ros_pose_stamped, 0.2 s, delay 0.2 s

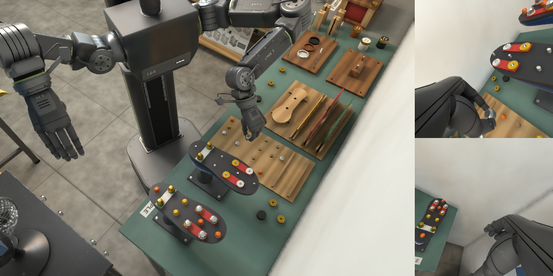R 434 -368 476, 0 0 -100, 100 0 0, 81, tips 13 -10 103, 18 89 104, 3 90 105, -11 90 102, -24 88 86. L 498 101 199, -1 0 -100, -100 -4 1, 6, tips 13 -25 104, 13 -51 106, 6 -37 56, -8 -34 50, -18 -34 45. Base. Camera 891 -315 1015, -47 30 -83, 52 85 2
right_pose: {position: {x: 0.4336, y: -0.3677, z: 0.4763}, orientation: {x: -0.707, y: -0.707, z: 0.001, w: 0.001}}
right_gripper: {position: 0.0806}
right_thumb: {thumb_x: 0.0125, thumb_y: -0.0104, thumb_z: 0.1033}
right_index: {index_x: 0.0178, index_y: 0.0890, index_z: 0.1043}
right_middle: {middle_x: 0.0033, middle_y: 0.0896, middle_z: 0.1053}
right_ring: {ring_x: -0.0106, ring_y: 0.0899, ring_z: 0.1022}
right_little: {little_x: -0.0237, little_y: 0.0878, little_z: 0.0858}
left_pose: {position: {x: 0.4979, y: 0.1008, z: 0.1991}, orientation: {x: 0.720, y: -0.694, z: -0.001, w: 0.003}}
left_gripper: {position: 0.0063}
left_thumb: {thumb_x: 0.0128, thumb_y: -0.0250, thumb_z: 0.1042}
left_index: {index_x: 0.0132, index_y: -0.0512, index_z: 0.1057}
left_middle: {middle_x: 0.0056, middle_y: -0.0367, middle_z: 0.0557}
left_ring: {ring_x: -0.0083, ring_y: -0.0344, ring_z: 0.0500}
left_little: {little_x: -0.0183, little_y: -0.0343, little_z: 0.0446}
base: {forward: 0.0000, left: 0.0000, turn_left: 0.000}

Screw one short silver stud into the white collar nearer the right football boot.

right_pose: {position: {x: 0.4336, y: -0.3679, z: 0.4761}, orientation: {x: -0.707, y: -0.707, z: 0.000, w: 0.002}}
left_pose: {position: {x: 0.5349, y: 0.0659, z: 0.2378}, orientation: {x: 0.828, y: -0.561, z: -0.004, w: -0.001}}
left_gripper: {position: 0.0000}
left_thumb: {thumb_x: 0.0128, thumb_y: -0.0310, thumb_z: 0.1035}
left_index: {index_x: 0.0140, index_y: -0.0451, index_z: 0.1040}
left_middle: {middle_x: 0.0055, middle_y: -0.0366, middle_z: 0.0559}
left_ring: {ring_x: -0.0083, ring_y: -0.0345, ring_z: 0.0499}
left_little: {little_x: -0.0180, little_y: -0.0338, little_z: 0.0449}
base: {forward: 0.0001, left: 0.0000, turn_left: 0.000}
